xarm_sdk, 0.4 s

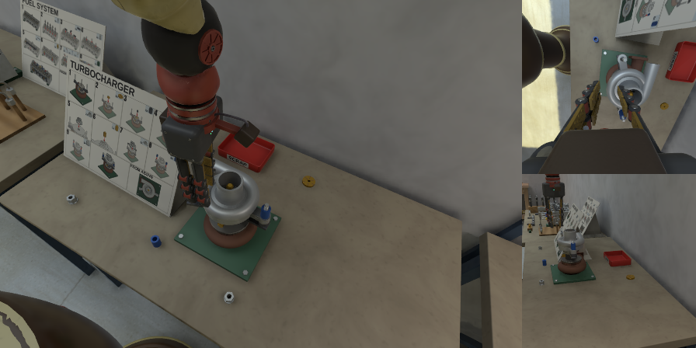R 406 -221 260, 1 1 -100, 97 -25 1, 36. Base. Camera 115 -308 672, 63 -4 -78, 5 -99 9
arm.set_servo_cartesian([405.7, -220.9, 260.5, 179.5, -0.5, 75.8])
arm.set_gripper_position(232)
base.move(0.0, 0.0, 0.0)

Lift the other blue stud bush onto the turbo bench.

arm.set_servo_cartesian([414.1, -325.4, 259.1, 179.7, 0.1, 75.7])
base.move(0.2, -0.2, 0.0)
